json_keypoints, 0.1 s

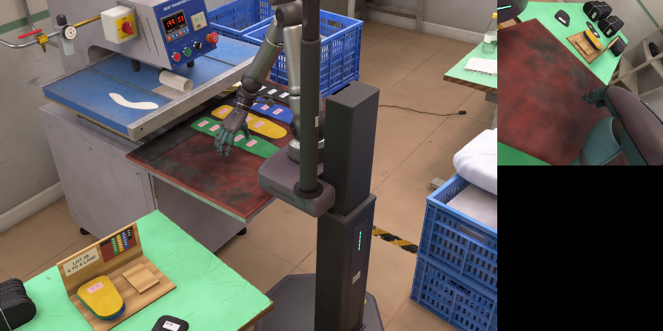R 357 43 200, 5 1 -100, -12 99 1, 96, tips 15 -18 120, 21 109 123, 4 112 123, -13 112 118, -28 110 98. Base. Camera -865 1188 1296, 58 -57 -58, -72 -69 -5
{"arm": {"points": [350.8, 41.8, 320.3, 364.1, -14.2, 200.1, 350.5, 101.0, 200.9], "thumb": [15.3, -17.8, 120.0], "index": [20.9, 109.3, 122.7], "middle": [3.6, 111.7, 122.6], "ring": [-12.6, 112.1, 118.5], "little": [-28.2, 109.8, 98.4]}, "base": [0.0, 0.0, 0.000]}

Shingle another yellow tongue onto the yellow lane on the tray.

{"arm": {"points": [359.2, 117.7, 318.7, 371.6, 61.4, 198.5, 360.0, 176.8, 199.3], "thumb": [15.1, -17.8, 120.0], "index": [21.1, 113.4, 120.1], "middle": [3.6, 111.7, 122.5], "ring": [-12.5, 112.1, 118.4], "little": [-28.0, 110.3, 98.9]}, "base": [0.0, -0.1, 0.000]}
